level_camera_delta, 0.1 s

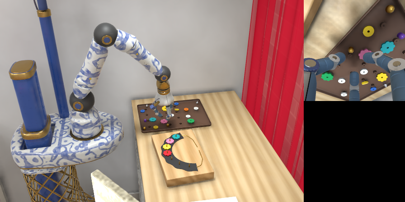R 34 952 1441, 4 99 15, -36 -13 92, 36, tips 0 -26 147, 23 13 146, -23 13 147. Base. Camera 1871, -2 52 86, 100 4 0

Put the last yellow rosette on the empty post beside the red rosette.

R501506554505490498501i500501500m500500500
